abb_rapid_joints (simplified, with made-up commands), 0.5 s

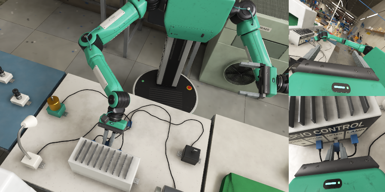R joints 62 43 -64 82 -141 67 52, 793 -344 60, 62 -13 -78, -21 -98 0, 19. L joints 49 30 -13 98 -61 80 -21, 586 150 374, -6 -100 -8, -94 3 35, 110. Torso joints 588. Camera 1196 -248 993, -59 4 -80, -9 99 11
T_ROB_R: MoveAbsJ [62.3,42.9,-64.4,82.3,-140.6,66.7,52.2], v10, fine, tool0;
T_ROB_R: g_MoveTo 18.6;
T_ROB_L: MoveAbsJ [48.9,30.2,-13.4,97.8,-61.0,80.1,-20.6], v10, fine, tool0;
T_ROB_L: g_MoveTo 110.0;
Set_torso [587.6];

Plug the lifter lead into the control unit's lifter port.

T_ROB_R: MoveAbsJ [63.2,41.1,-64.3,78.0,-140.1,65.3,50.1], v40, fine, tool0;
T_ROB_R: g_MoveTo 0.0;
T_ROB_L: MoveAbsJ [48.9,30.1,-13.5,97.6,-61.1,80.2,-20.7], v10, fine, tool0;
